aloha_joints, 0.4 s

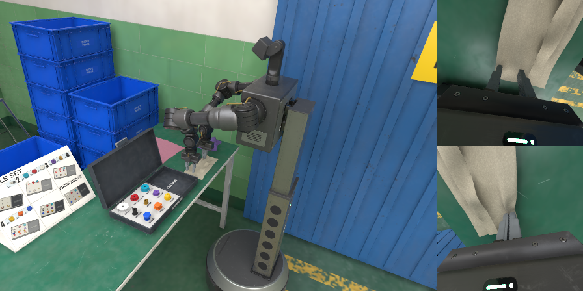R joints 75 14 -122 91 -54 -15 75, 448 -133 814, 1 0 -100, 100 3 1, 2. L joints 76 2 -122 85 -56 -11 -95, 443 53 821, -1 -1 -100, -100 -4 1, 33. Torso joints 863. Base. Camera -281 1333 1845, 34 -80 -50, -90 -44 8
[1.318, 0.038, -2.129, 1.482, -0.981, -0.198, -1.650, 0.30, 1.306, 0.240, -2.126, 1.583, -0.949, -0.269, 1.301, 0.02, 0.863, 0.000, 0.000, 0.000]

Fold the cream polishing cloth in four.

[1.293, 0.031, -2.141, 1.440, -0.961, -0.198, -1.679, 0.30, 1.304, 0.238, -2.126, 1.576, -0.946, -0.265, 1.297, 0.00, 0.863, 0.000, 0.000, 0.000]
